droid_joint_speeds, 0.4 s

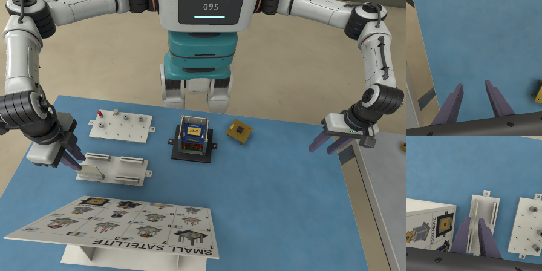R joints 101 54 -102 70 -83 89 116, 539 -426 984, 0 0 -100, -98 20 0, 20. L joints 103 45 -107 70 101 -87 11, 558 350 989, 0 0 -100, -20 -98 0, 52. Torso joints 388. Base. Camera 834 -138 1603, -50 13 -86, 12 99 8

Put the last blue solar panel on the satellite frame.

[-0.12, 0.00, -0.02, 0.01, -0.03, -0.13, -0.02, 0.85, 0.00, 0.00, 0.00, 0.00, 0.00, 0.00, 0.00, 0.60, 0.000, 0.000, 0.000, 0.000]
